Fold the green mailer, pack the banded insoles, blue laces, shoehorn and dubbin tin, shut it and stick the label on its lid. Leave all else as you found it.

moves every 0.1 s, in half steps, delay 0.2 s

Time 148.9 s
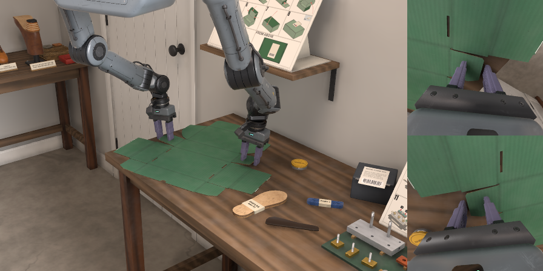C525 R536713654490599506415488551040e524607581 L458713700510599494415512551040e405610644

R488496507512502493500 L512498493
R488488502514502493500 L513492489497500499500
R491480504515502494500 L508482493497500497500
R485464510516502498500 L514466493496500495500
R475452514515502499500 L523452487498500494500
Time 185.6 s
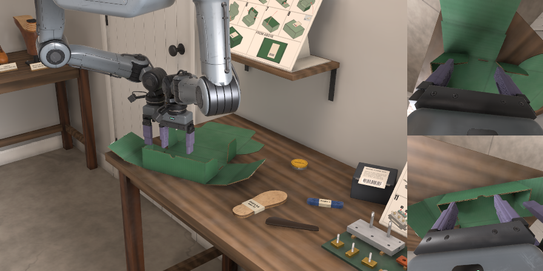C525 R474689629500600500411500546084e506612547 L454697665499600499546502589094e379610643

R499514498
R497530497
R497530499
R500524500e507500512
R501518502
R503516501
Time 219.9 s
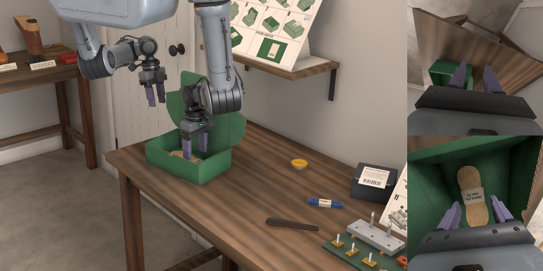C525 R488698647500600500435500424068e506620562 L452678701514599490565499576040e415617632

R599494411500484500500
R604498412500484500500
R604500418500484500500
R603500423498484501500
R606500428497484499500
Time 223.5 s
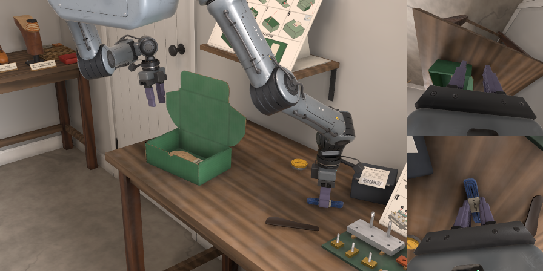C525 R588711587501600499476500403023e539607538 L452678701514599490565499576040e415617632

R442438528501500502500
R404444545501502502500
R385460552e434528499
R386474554500506500500e430530512
R387484553500512500500e430528518
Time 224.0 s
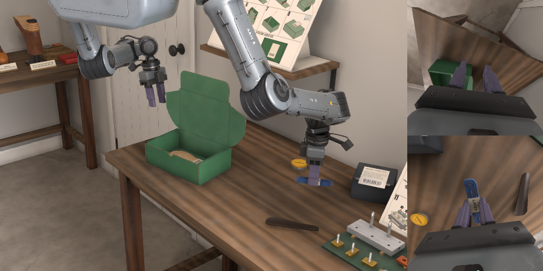C525 R572695594501600500475500403022e528610533 L452678701514599490565499576040e415617632

R389488552501518502500e430524520
R387492551501518502500e430520520
R389492552500518500500e437514515
R390492550500518500500e449508511
R390494550500516500500e464504507
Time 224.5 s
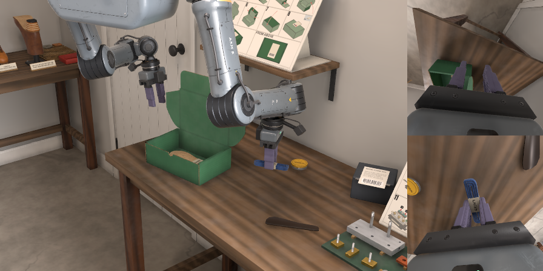C525 R541691608500600500462500407022e509616537 L452678701514599490565499576040e415617632

R391496552500516500500e483502506
R391498552501518502500
R391498552501518502500
R392500549500516500500
R398500547500516500500
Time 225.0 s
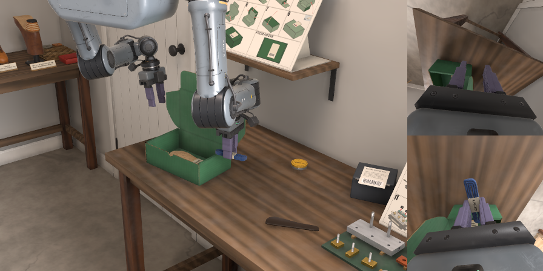C525 R511690622500600499447499415022e504617540 L452678701514599490565499576040e415617632

R409500543500514500500
R422500536503512501500
R441500526503508501500
R469500514500504500500
hold
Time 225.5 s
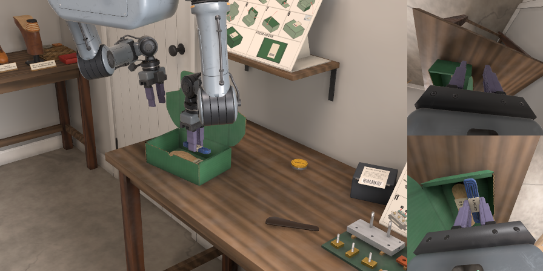C525 R486690633500600500436500423022e506619550 L452678701513599490565499576040e414617632

hold
hold
R500532500501500502500
R500564500
R502578499
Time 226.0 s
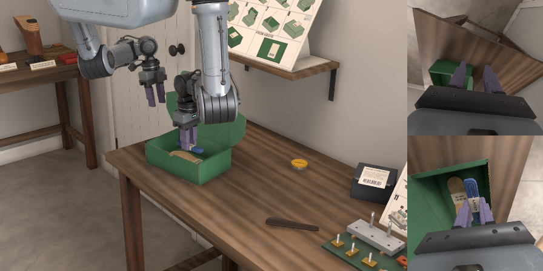C525 R483691634500600500435500424022e507619552 L452678701514599490565499576040e415617632

R502578499
R500564500
R500546500500500500510
R500530500
R500516500
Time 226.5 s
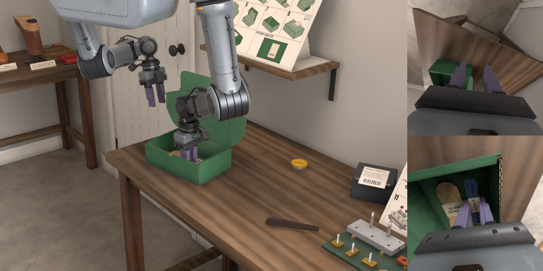C525 R484710634500600500435500424022e513619559 L452678701514599490565499576040e415617632

hold
hold
hold
hold
hold
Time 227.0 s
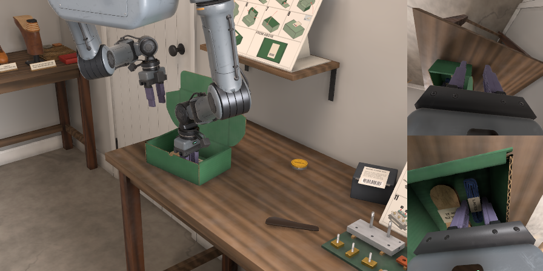C525 R484713634500600500435500424032e514619560 L452678701514599490565499576040e415617632

R500468500
R500440500
R500456500e508498493
R500486500e528496517
Re535494530
Re535492532
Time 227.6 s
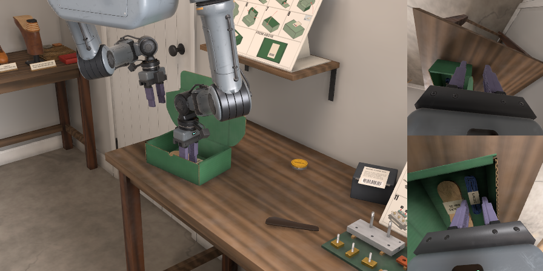C525 R483705634500600500435500424032e516618559 L452678701514599490565499576040e415617632

Re534490534
R502498499500500500524e534488534
R498458501e508496510
R499410498498502501500e462512478
R521420475498524501500
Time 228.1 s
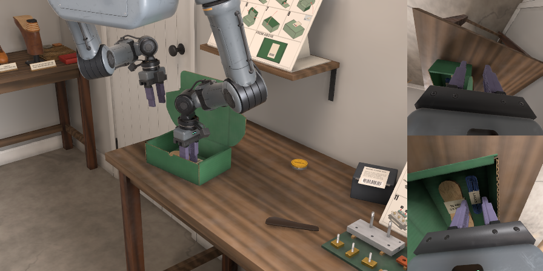C525 R484701634500600500435500424032e524616566 L452678701514599490565499576040e414617632

R551460449500550500500
R573486426500570500500
R580494418499580498500
R577496420497580499500
R573496426500576500500
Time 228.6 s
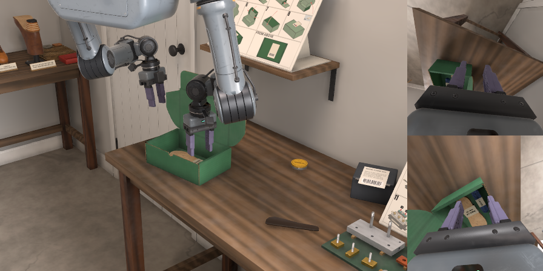C525 R497689620500600500407500463056e516616543 L452678701514599490565499576040e415617632

R571498428500574500500
R573500428499572498500
R571502426499574498500
R571502426500574500500e464476445
R571502426500572500500
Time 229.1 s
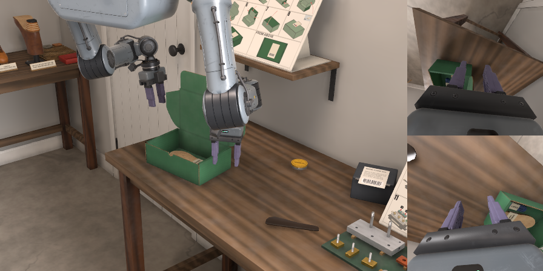C525 R517689600500600500406500534056e509609521 L452678701514599490565499576040e415617632

R571504428499572498500
R571508428499574498500e459490481
R571508428500574500500e466494494
R573508426500572500500e467500504
R569510427499572498500e471506513
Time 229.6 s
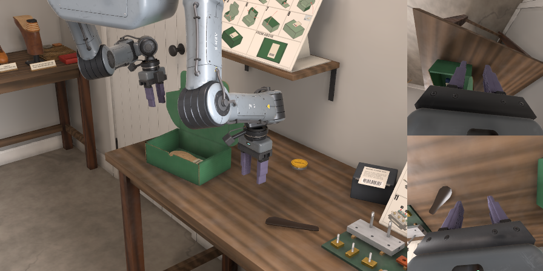C525 R537691580500600500451500587056e497606514 L452678701514599490565499576040e415617632

R566514430497570499500e479512519
R562514438500564500500e491512522
R554510450500554500500
R540508459499542498500
R523506476499524498500
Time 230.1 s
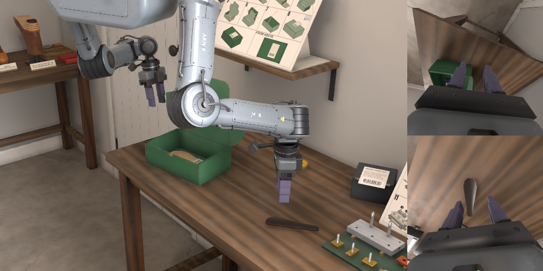C525 R555694562499600500511500599056e493609519 L452678701514599490565499576040e415617632

hold
hold
hold
R504534500500500500500
R509570501500502500500
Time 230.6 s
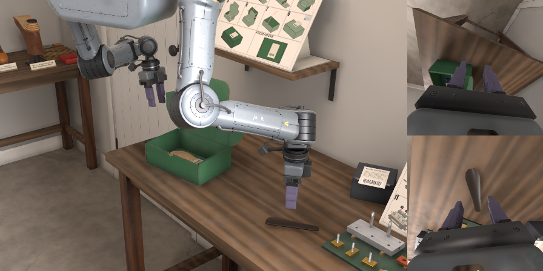C525 R558695559500600500522500598056e493609520 L452678701514599490565499576040e415617632

R506580500500502500500
R504572500500502500469
R502552499
R499530498
R499512498
